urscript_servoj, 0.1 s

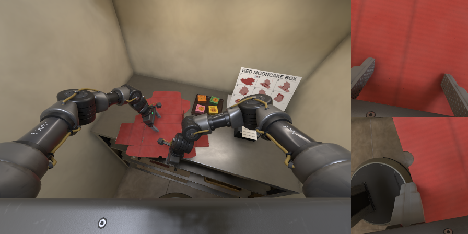R joints 65 7 -112 97 -46 -25 88, 360 37 872, -1 34 -94, 99 -13 -5, 0. L joints 68 14 -104 51 -47 15 37, 590 110 868, -2 -42 -91, -100 5 0, 97. Torso joints 906. Base. Head 0 54. Camera 118 -1 1592, 58 0 -81, 0 -100 0
servoj([1.1366, 0.1196, -1.9522, 1.6945, -0.8092, -0.4385, 1.5327]) # right
rq_move(255) # right
servoj([1.1815, 0.2497, -1.8118, 0.8951, -0.8249, 0.2583, 0.6435]) # left
rq_move(31) # left
set_torso([0.906])
set_base([0.000, 0.000, 0.0000])
set_head([-0.0007, 0.9504])

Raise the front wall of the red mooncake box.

servoj([1.1613, 0.1194, -1.9646, 1.6952, -0.7975, -0.4324, 1.4436]) # right
servoj([1.1674, 0.2172, -1.8398, 0.8305, -0.8349, 0.2999, 0.6184]) # left
set_torso([0.905])
set_base([0.000, 0.000, -0.0002])
set_head([0.0018, 0.9487])
